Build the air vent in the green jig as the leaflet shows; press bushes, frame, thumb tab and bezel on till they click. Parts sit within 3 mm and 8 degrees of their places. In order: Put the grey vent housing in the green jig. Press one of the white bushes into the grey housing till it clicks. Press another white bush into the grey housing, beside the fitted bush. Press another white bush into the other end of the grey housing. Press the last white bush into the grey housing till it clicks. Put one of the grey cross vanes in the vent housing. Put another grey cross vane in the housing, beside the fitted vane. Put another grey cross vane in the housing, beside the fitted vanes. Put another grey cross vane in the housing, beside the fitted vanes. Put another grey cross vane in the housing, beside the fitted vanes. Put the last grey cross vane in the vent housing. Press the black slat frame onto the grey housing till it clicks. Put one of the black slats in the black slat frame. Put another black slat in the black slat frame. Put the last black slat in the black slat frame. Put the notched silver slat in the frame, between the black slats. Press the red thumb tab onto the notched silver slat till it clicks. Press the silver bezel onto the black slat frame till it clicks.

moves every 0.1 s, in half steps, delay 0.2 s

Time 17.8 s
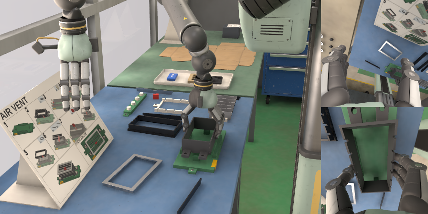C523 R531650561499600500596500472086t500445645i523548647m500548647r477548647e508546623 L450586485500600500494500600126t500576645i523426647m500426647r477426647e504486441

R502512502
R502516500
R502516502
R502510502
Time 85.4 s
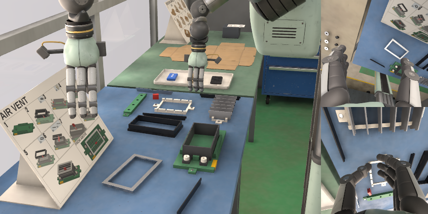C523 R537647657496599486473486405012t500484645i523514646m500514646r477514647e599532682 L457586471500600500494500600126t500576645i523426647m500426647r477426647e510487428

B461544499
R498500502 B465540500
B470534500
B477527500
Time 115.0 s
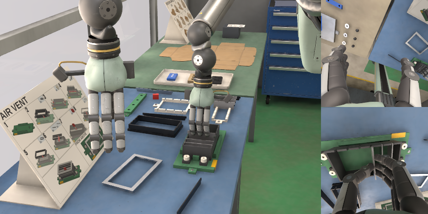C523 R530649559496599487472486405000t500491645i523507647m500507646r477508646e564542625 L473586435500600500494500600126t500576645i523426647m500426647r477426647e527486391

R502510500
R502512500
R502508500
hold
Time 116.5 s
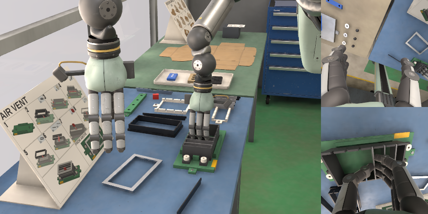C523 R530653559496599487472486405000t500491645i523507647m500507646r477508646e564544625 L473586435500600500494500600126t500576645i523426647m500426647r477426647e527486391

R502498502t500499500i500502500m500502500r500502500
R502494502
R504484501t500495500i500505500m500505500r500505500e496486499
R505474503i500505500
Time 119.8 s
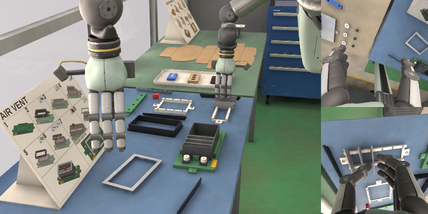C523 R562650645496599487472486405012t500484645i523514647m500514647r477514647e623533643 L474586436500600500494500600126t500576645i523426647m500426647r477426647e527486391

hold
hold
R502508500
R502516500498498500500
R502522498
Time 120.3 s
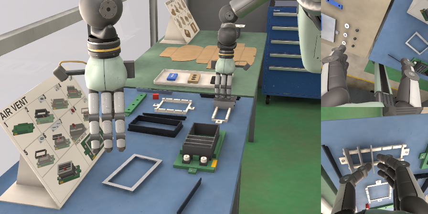C523 R562650645496599487472486405012t500484645i523514647m500514647r477514647e623533643 L474586436500600500494500600126t500576645i523426647m500426647r477426647e527486391

R502524498
R504520499
R502514498
hold
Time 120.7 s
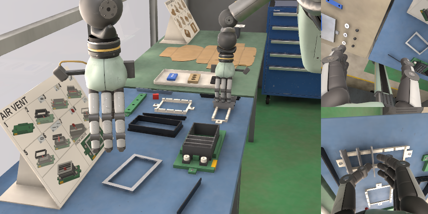C523 R562655645496599486473485405012t500484645i523514647m500514647r477514647e620534644 L473586436500600500494500600126t500576645i523426647m500426647r477426647e527486391

R502500500
hold
hold
Rt500502500i500498500m500498500r500498500
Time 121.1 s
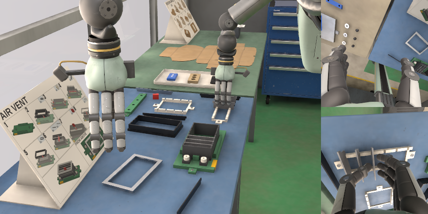C523 R562657645496599486473485405012t500484645i523514647m500514647r477514647e619535644 L474586436500600500494500600126t500576645i523426647m500426647r477426647e527486391

Rt500505500i500494500m500495500r500495500
hold
Rt500505500i500494500m500495500r500495500
Rt500505500i500494500m500495500r500495500
Rt500505500m500495500r500495500
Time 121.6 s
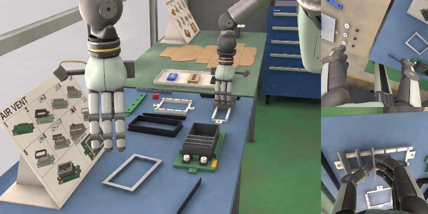C523 R562657645496599486473485405004t500488645i523509647m500510647r477510647e619535644 L473586436500600500494500600126t500576645i523426647m500426647r477426647e527486391

Rt500502499i500498499m500499499r500499499
Rt500505497i500497498m500499499r500498499
Rt500508495i500496497m500497498r500497498
hold
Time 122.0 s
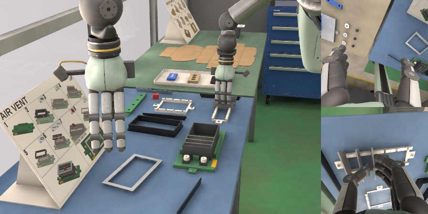C523 R562657645496599486473485405000t500489646i523507647m500508647r477508647e619535644 L474586436500600500494500600126t500576645i523426647m500426647r477426647e527486391

Rt500508496i500494498m500496498r500495498
Rt500508497
R502496498
R502484498i500495498
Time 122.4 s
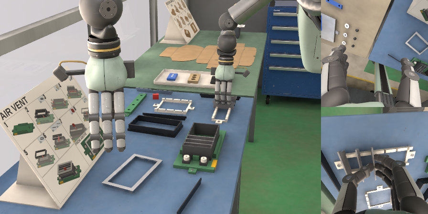C523 R562657645496599486473485405000t500491644i523507647m500507646r477507646e619535644 L473586436500600500494500600126t500576645i523426647m500426647r477426647e527486391

R501470496
R496464482
R490464463
R479466439
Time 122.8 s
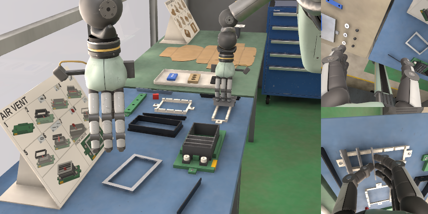C523 R562653645496599486473485405000t500490645i523506647m500507646r477507646e621534644 L473586436500600500494500600126t500576645i523426647m500426647r477426647e527486391

R473468418
R469474408502500500500
R468478405
R470480404
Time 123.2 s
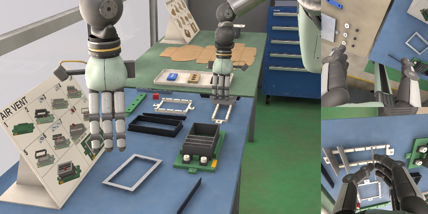C523 R556646630496599486473485405000t500490645i523506647m500507646r477507646e622533644 L474586436500600500494500600126t500576645i523426647m500426647r477426647e527486391

R470482404498500500500e445498499
R470486406e432494496
R468486405e425502491
R468488405e419506486
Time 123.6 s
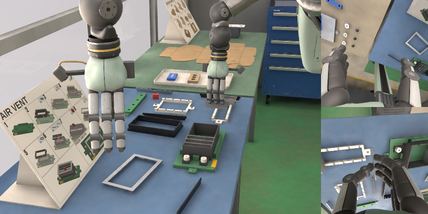C523 R549643610496599486473486405000t500490645i523506647m500507646r477507646e612533644 L473586436500600500494500600126t500576645i523426647m500426647r477426647e527486391

R470490406e419508482
R468492407e414506477
R470494406
R471494412
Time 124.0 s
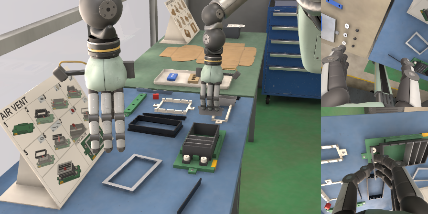C523 R541641591496599486473486405000t500490645i523506647m500507646r477507646e595534641 L473586436500600500494500600126t500576645i523426647m500426647r477426647e527486391

R475498419
R478504435
R484508450
R492514473
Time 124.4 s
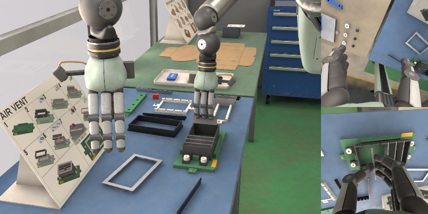C523 R533640570496599486473486405000t500490645i523506647m500507646r477507646e577536635 L473586435500600500494500600126t500576645i523426647m500426647r477426647e527487391

R500518492
R504512499
R502502502
Re495494497
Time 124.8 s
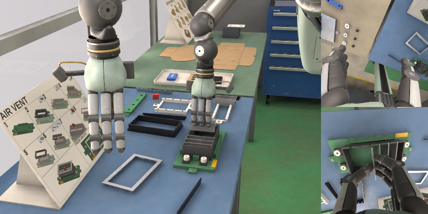C523 R532644564496599486473486405000t500490645i523506647m500507646r477507646e570539630 L473586435500600500494500600126t500576645i523426647m500426647r477426647e527487391

hold
hold
Rm500497499
hold
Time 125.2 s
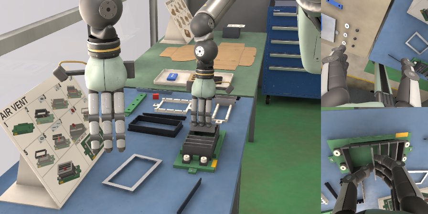C523 R531644564496599486473485405000t500490645i523506647m500507646r477507646e570538630 L473586435500600500494500600126t500576645i523426647m500426647r477426647e527487391

R503500504
hold
hold
hold
R504500501500502500500
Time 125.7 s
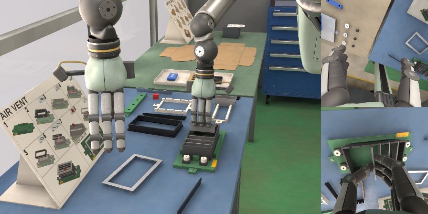C523 R532644565496599486473485405000t500490645i523506647m500507646r477507646e570538630 L473586435500600500494500600126t500576645i523426647m500426647r477426647e527487391

R504502501500504498500
R504510501
R502520500
R502522500
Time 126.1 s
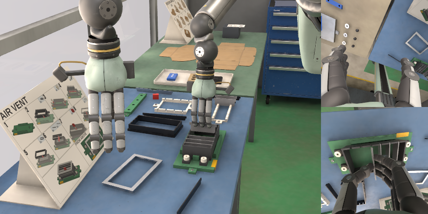C523 R532645565496599486471485405000t500490645i523506647m500507646r477507646e570539631 L473586435500600500494500600126t500576645i523426647m500426647r477426647e527487391

R502518500
R502514500
R502510500
R502508500
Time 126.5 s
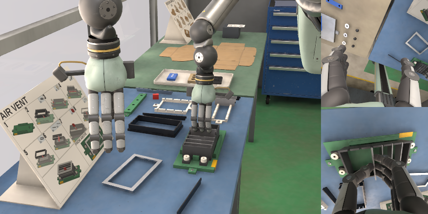C523 R532649565497599486471486405000t500490645i523506647m500507646r477507646e570541630 L473586435500600500494500600126t500576645i523426647m500426647r477426647e527487391

R502508502
R502510502
R502510500
R502506500
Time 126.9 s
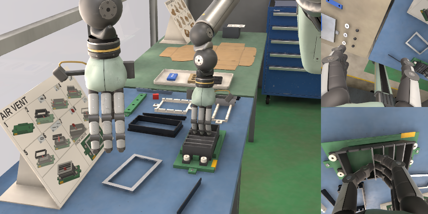C523 R532652565497599486471486405000t500491645i523506647m500507646r477507647e569543629 L473586435500600500494500600126t500576645i523426647m500426647r477426647e527487391

hold
hold
Rt500506497i500496498m500498499r500497498
Rt500502499i500499499m500499500r500499499
Rt500499500i500501500m500501500r500501500
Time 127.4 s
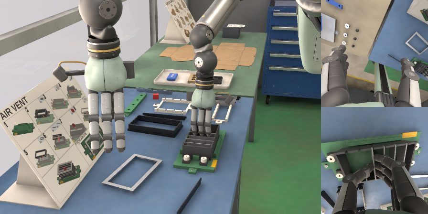C523 R532653565497599486471486405000t500490645i523506647m500507646r477507647e569544629 L473586435500600500494500600126t500576645i523426647m500426647r477426647e527487391

hold
R502496500t500499500i500501500m500501500r500501500
R502494502t500499500i500501500m500501500r500501500
R502484502t500497500i500503500m500503500r500503500
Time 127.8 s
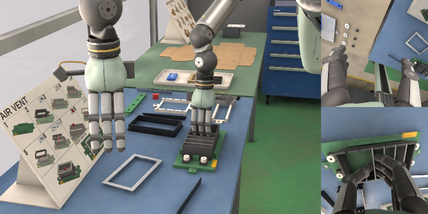C523 R532653565497599486471486405002t500489645i523508647m500508646r477509647e569544629 L473586435500600500494500600126t500576645i523426647m500426647r477426647e527487391

R503474505t500495500i500507500m500505500r500505500
R508470521m500505500
R519472543i500504500
R528478568t500499500e561474536
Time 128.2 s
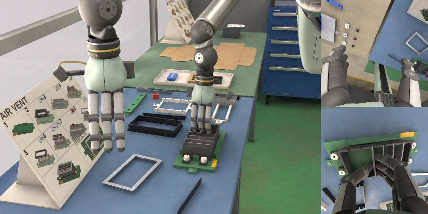C523 R532649566496599486471485405008t500486645i523512647m500512646r477512646e570542630 L473586435500600500494500600126t500576645i523426647m500426647r477426647e527487391

R533484589e578476539
R535490599e585482535
R537496601e584482530
R535498597
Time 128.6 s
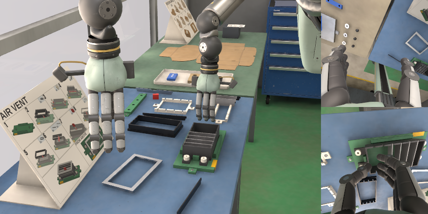C523 R538644582496599486471485405012t500484645i523514647m500514647r477514647e584537637 L473586435500600500494500600126t500576645i523426647m500426647r477426647e527486391

R535500599502500502500
R535502599
R537504599
R535504597500498500500
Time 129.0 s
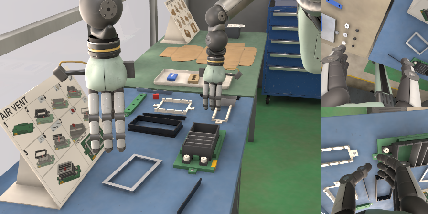C523 R546645604496599486471486405013t500484645i523514647m500514647r477514647e603534643 L473586436500600500494500600126t500576645i523426647m500426647r477426647e527486391

R535506599
R535508597
R534508595
R534510593
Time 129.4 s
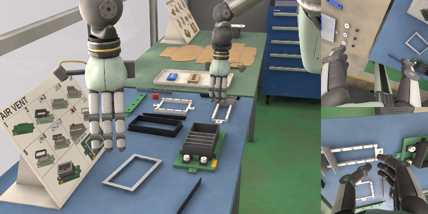C523 R554646626496599486472485405013t500484645i523514647m500514647r477514647e618533644 L474586436500600500494500600126t500576645i523426647m500426647r477426647e527486391

R532510583
R527510572
R520510557
R514508538
